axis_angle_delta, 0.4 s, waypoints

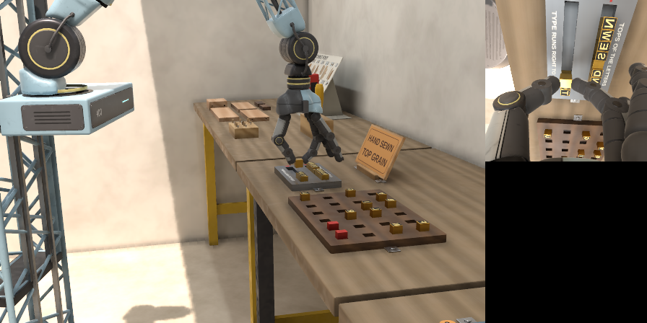R 625 163 60, 0 -1 -100, 96 28 -1, 15, tips 0 -21 176, 30 99 175, 0 17 178, -30 100 175. Camera 630 -1322 402, -10 97 -23, 99 10 -3

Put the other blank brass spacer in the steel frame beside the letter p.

position: -0.1 1.0 -2.1; rotation: 0.99 -0.16 -0.04 0.3; gripper: 0.1; thumb: 0.0 0.6 -0.2; index: 0.0 0.0 0.0; middle: 0.0 -0.9 -0.3; ring: 0.0 0.0 0.0
